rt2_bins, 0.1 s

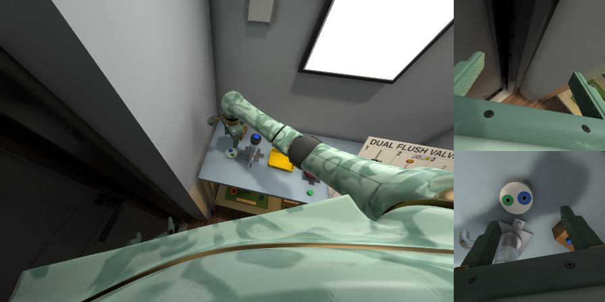R 510 -125 104, 0 1 -100, 97 23 0, 77. L 211 241 24, 76 20 -61, 25 -97 0, 110. Base. Camera 92 -15 671, 53 -11 -84, -21 -98 0

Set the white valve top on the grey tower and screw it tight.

0 124 129 115 128 128 128 76 128 128 128 128 128 128 0 128 128 128
